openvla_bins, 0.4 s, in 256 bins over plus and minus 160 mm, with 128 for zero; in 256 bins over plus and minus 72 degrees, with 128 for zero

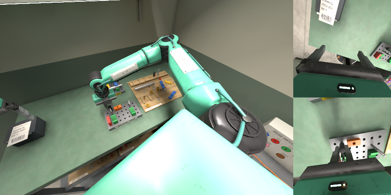R -232 59 615, -1 66 75, 88 -36 32, 19. L -511 108 365, 0 66 75, 77 -48 43, 110. Base. Head -40 48. Camera 1440, 0 -66 -75

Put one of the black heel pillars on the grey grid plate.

128 135 136 128 128 128 1 128 128 128 128 128 128 255 128 128 128 128 128
